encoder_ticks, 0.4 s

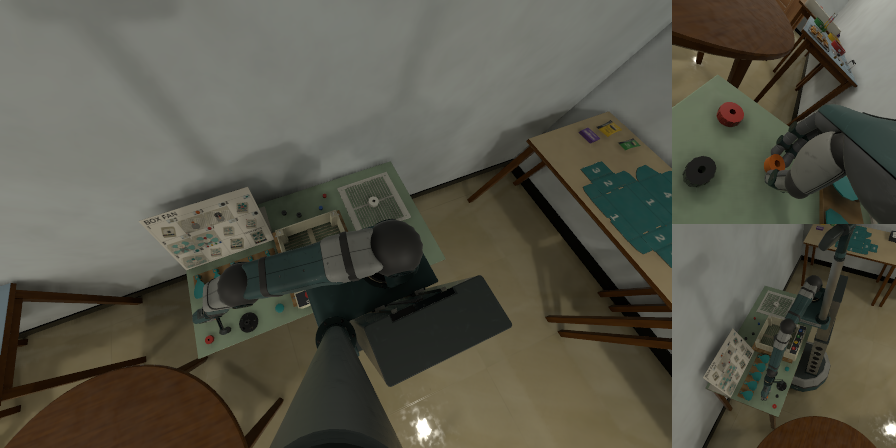R joints -79 96 56 -9 0, 164 639 771, 0 0 -100, 18 98 1, 14, tips 15 32 124, 24 62 125, 6 60 125. Torso joints 865. Base. Camera -8 153 1790, 34 -13 -93, -37 -93 0
1144,3143,2683,1942,2047,14,15,32,124,24,62,125,6,60,125,865,0,0,2048

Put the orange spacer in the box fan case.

1144,3113,2718,1938,2048,0,17,46,119,22,52,123,6,53,122,865,0,0,2048
